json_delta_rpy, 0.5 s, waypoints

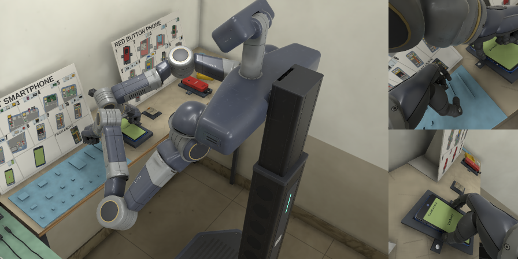R 512 58 30, 7 -1 -100, -2 -100 0, 69, tips 15 4 124, 24 87 125, 7 88 125, -10 42 57, -22 41 52. L 481 225 56, 0 0 -100, -98 17 0, 28, tips 16 -17 107, 16 -77 108, 6 -43 74, -10 -40 66, -22 -40 59. Base. Camera -434 918 1078, 45 -62 -64, -79 -61 4

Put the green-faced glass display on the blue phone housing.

{"right": {"position": {"x": -0.4, "y": 0.2, "z": -0.6}, "rotation": {"roll": 0.1, "pitch": 0.0, "yaw": 0.0}, "grip": 0.82, "thumb": {"thumb_x": -0.1, "thumb_y": -4.6, "thumb_z": 0.0}, "index": {"index_x": 0.3, "index_y": 5.1, "index_z": 0.0}, "middle": {"middle_x": 0.0, "middle_y": 5.3, "middle_z": -0.1}, "ring": {"ring_x": -0.3, "ring_y": -0.6, "ring_z": 0.6}, "little": {"little_x": 0.6, "little_y": -0.8, "little_z": 0.8}}, "left": {"position": {"x": -0.1, "y": -0.1, "z": 0.1}, "rotation": {"roll": 0.1, "pitch": 0.0, "yaw": 0.0}, "thumb": {"thumb_x": -0.1, "thumb_y": 0.8, "thumb_z": -0.1}, "index": {"index_x": 0.1, "index_y": -0.7, "index_z": 0.0}, "middle": {"middle_x": 0.0, "middle_y": -0.1, "middle_z": -0.9}, "ring": {"ring_x": 0.0, "ring_y": -0.1, "ring_z": -0.1}, "little": {"little_x": 0.5, "little_y": 0.2, "little_z": -0.3}}}
